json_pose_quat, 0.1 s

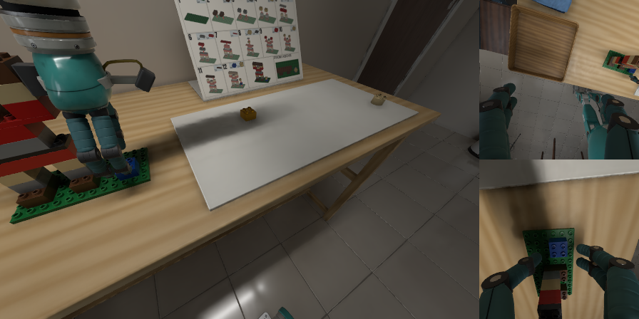R 448 -13 813, 0 13 -99, -97 23 4, 53, tips 0 -36 145, 12 34 147, -12 34 146. L 441 400 1124, 0 0 -100, 0 -100 0, 126, tips 0 75 145, 12 -74 147, -12 -74 147. Base. Head -39 46. Camera 169 -51 998, 54 -44 -72, -63 -78 0
{"right": {"position": [0.448, -0.013, 0.813], "rotation": [0.040, -0.617, 0.784, 0.054], "gripper": 0.053, "thumb": [0.000, -0.036, 0.145], "index": [0.012, 0.034, 0.147], "middle": [-0.012, 0.034, 0.146]}, "left": {"position": [0.441, 0.400, 1.124], "rotation": [0.000, 1.000, 0.000, 0.002], "gripper": 0.126, "thumb": [0.000, 0.075, 0.145], "index": [0.012, -0.074, 0.147], "middle": [-0.012, -0.074, 0.147]}, "base": [0.000, 0.000, 0.000], "head": [-0.679, 0.798]}

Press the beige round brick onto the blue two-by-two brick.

{"right": {"position": [0.447, -0.016, 0.831], "rotation": [0.040, -0.613, 0.787, 0.054], "gripper": 0.052, "middle": [-0.012, 0.034, 0.147]}, "head": [-0.677, 0.798]}
